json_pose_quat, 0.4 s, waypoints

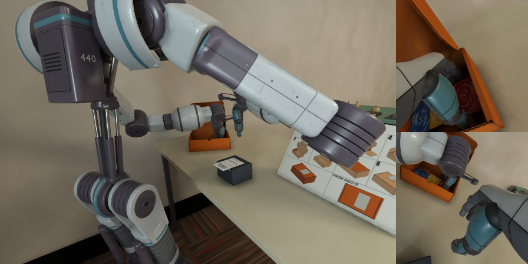R 501 -235 181, 1 1 -100, 94 35 1, 62, tips 22 17 153, 30 99 155, 6 99 154. L 709 -38 23, 0 0 -100, -86 -51 0, 100, tips 21 2 153, 30 -118 155, 6 -120 155. Base. Camera -425 -535 481, 83 48 -29, 47 -88 -9
{"right": {"position": [0.501, -0.235, 0.181], "rotation": [0.001, 0.570, 0.822, 0.005], "gripper": 0.062, "thumb": [0.022, 0.017, 0.153], "index": [0.030, 0.099, 0.155], "middle": [0.006, 0.099, 0.154]}, "left": {"position": [0.709, -0.038, 0.023], "rotation": [0.000, -0.870, 0.493, 0.000], "gripper": 0.100, "thumb": [0.021, 0.002, 0.153], "index": [0.030, -0.118, 0.155], "middle": [0.006, -0.120, 0.155]}, "base": [0.000, 0.000, 0.000]}

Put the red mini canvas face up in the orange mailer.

{"right": {"rotation": [0.001, 0.566, 0.824, 0.004]}, "left": {"position": [0.705, -0.035, 0.070], "rotation": [-0.003, -0.869, 0.494, 0.001], "index": [0.030, -0.118, 0.154], "middle": [0.006, -0.119, 0.155]}}
